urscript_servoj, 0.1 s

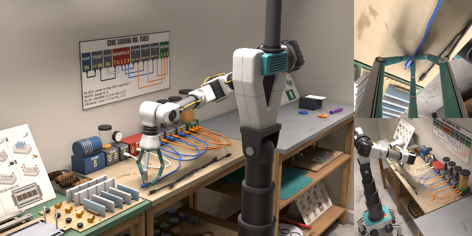R joints 64 8 -97 103 61 -82 -82, 409 164 863, 0 8 -100, -100 -1 0, 19, tips 0 -16 199, 14 7 199, -14 8 199. Torso joints 476. Base. Camera -891 1451 1634, 64 -72 -26, -75 -66 0
servoj([1.1107, 0.1327, -1.6969, 1.8061, 1.0650, -1.4326, -1.4290])
rq_move(227)
set_thumb([0.000, -0.016, 0.199])
set_index([0.014, 0.007, 0.199])
set_middle([-0.014, 0.008, 0.199])
set_torso([0.476])
set_base([0.000, 0.000, 0.0000])

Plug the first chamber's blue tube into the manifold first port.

servoj([1.1087, 0.1366, -1.6986, 1.8065, 1.0626, -1.4291, -1.4312])
rq_move(239)
set_thumb([0.000, -0.012, 0.199])
set_index([0.010, 0.005, 0.199])
set_middle([-0.010, 0.006, 0.199])
set_base([0.000, 0.000, -0.0001])
